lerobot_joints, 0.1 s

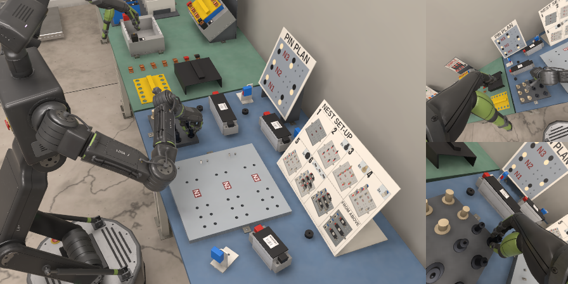R joints 52 33 -62 106 29 -84 59, 520 -120 34, 0 -1 -100, 100 1 0, 9, tips 16 34 125, 24 57 126, 6 58 126, -10 40 63, -21 39 57. L joints 139 25 -84 106 104 -98 82, 360 36 434, 0 0 -100, -100 0 0, 96, tips 15 12 123, 21 -106 124, 4 -106 125, -13 -107 122, -28 -104 102. Torso joints 447. Base. Camera -74 -1247 1174, 38 62 -69, 85 -53 0
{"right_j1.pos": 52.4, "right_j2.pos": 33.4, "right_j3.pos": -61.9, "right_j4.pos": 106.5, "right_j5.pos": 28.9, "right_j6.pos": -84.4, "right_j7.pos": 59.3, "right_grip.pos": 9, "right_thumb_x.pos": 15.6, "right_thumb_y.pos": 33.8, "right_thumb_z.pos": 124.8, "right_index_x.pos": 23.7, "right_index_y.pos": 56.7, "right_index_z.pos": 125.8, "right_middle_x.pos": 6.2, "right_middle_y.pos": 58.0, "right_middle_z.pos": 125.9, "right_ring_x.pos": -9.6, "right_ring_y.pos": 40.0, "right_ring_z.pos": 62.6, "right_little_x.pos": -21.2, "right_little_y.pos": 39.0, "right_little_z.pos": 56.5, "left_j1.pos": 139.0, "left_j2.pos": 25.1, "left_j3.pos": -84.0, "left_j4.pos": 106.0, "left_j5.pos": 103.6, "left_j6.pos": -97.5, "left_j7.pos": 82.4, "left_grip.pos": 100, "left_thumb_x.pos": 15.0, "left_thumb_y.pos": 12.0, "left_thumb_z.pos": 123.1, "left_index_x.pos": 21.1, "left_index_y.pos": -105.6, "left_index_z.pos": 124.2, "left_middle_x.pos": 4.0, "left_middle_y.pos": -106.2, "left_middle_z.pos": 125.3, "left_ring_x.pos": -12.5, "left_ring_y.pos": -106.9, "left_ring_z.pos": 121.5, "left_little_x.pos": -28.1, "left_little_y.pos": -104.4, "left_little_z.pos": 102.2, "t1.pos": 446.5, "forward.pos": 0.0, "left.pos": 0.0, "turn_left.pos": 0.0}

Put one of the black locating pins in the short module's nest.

{"right_j1.pos": 54.2, "right_j2.pos": 35.2, "right_j3.pos": -59.8, "right_j4.pos": 107.7, "right_j5.pos": 32.1, "right_j6.pos": -85.9, "right_j7.pos": 57.5, "right_grip.pos": 0, "right_thumb_x.pos": 16.0, "right_thumb_y.pos": 40.6, "right_thumb_z.pos": 122.9, "right_index_x.pos": 22.7, "right_index_y.pos": 53.5, "right_index_z.pos": 124.8, "right_middle_x.pos": 6.0, "right_middle_y.pos": 53.0, "right_middle_z.pos": 124.4, "right_ring_x.pos": -9.7, "right_ring_y.pos": 40.1, "right_ring_z.pos": 61.2, "right_little_x.pos": -21.1, "right_little_y.pos": 39.9, "right_little_z.pos": 55.0, "left_j1.pos": 139.0, "left_j2.pos": 25.1, "left_j3.pos": -84.0, "left_j4.pos": 106.0, "left_j5.pos": 103.6, "left_j6.pos": -97.5, "left_j7.pos": 82.5, "left_grip.pos": 100, "left_thumb_x.pos": 15.0, "left_thumb_y.pos": 12.0, "left_thumb_z.pos": 123.1, "left_index_x.pos": 21.1, "left_index_y.pos": -105.6, "left_index_z.pos": 124.2, "left_middle_x.pos": 4.0, "left_middle_y.pos": -106.2, "left_middle_z.pos": 125.3, "left_ring_x.pos": -12.5, "left_ring_y.pos": -106.9, "left_ring_z.pos": 121.5, "left_little_x.pos": -28.1, "left_little_y.pos": -104.4, "left_little_z.pos": 102.2, "t1.pos": 446.6, "forward.pos": 0.0, "left.pos": 0.0, "turn_left.pos": 0.0}
